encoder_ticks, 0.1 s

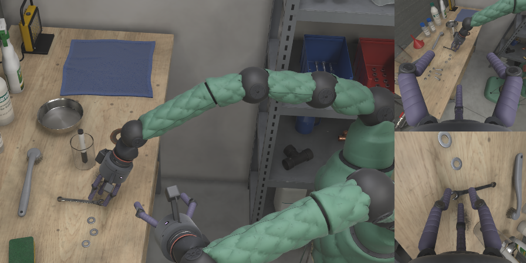R joints -12 73 1 46 -17 37 81, 814 26 933, 43 22 -88, 78 40 48, 39. L joints 28 30 -13 76 47 85 102, 600 336 1288, 37 -82 -43, -75 -54 37, 102. Torso joints 251. Camera 508 1101 2308, 2 -70 -71, -100 -6 3
1916,2873,2058,2571,1856,2473,2973,39,2364,2391,1906,2916,2579,3012,3212,102,251

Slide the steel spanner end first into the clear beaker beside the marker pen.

1919,2882,2058,2564,1857,2471,2968,39,2364,2391,1906,2917,2579,3012,3212,102,251
